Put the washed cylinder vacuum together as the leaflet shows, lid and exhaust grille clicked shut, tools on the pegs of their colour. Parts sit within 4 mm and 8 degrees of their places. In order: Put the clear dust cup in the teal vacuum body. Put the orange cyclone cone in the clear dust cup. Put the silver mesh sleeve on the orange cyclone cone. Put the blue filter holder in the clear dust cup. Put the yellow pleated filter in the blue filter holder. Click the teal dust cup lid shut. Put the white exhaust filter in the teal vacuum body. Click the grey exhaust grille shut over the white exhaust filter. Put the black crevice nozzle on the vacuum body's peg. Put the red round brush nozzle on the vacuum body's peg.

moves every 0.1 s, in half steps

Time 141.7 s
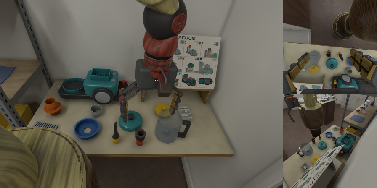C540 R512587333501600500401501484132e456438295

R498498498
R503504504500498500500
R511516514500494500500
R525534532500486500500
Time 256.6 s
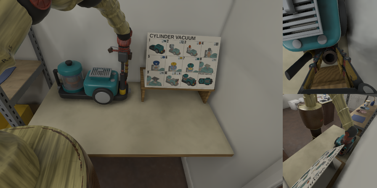C540 R484643465500600499512501599045e461513382

R497498496
hold
hold
R499486496
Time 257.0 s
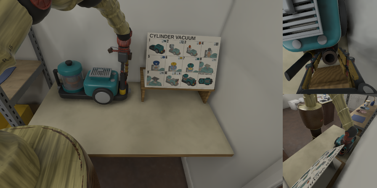C540 R484643465500600499512501599059e461513382

R499470496
R500444498
R498416498
R498396498
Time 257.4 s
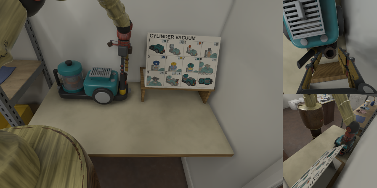C540 R484631465500600499512501599059e460506380

R498390498
R498392490500500500504
R496394482
R490404463498500500521
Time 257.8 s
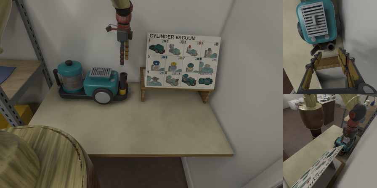C540 R483609463500600500512500599059e459490374

R483420440
R480440424498500500534
R480456424
R483470436498500500534
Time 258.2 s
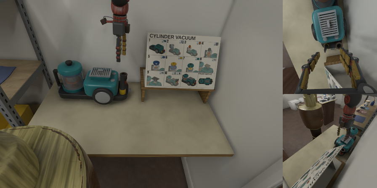C540 R480599450500600500512500599073e456474363

R488480453
R492486471498500500519
R494492481
R496494489
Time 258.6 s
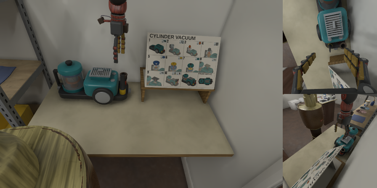C540 R478596443500600500512500599100e455469359

hold
hold
hold
hold
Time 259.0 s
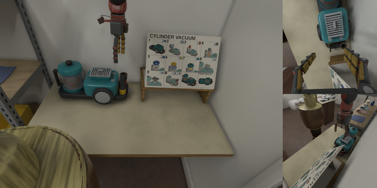C540 R478596443500600499512501599100e455468358

hold
hold
hold
hold
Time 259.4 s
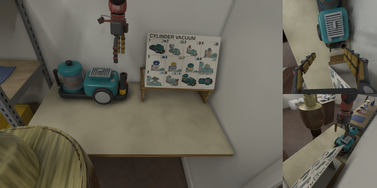C540 R478596443500600499512501599100e455468358

done
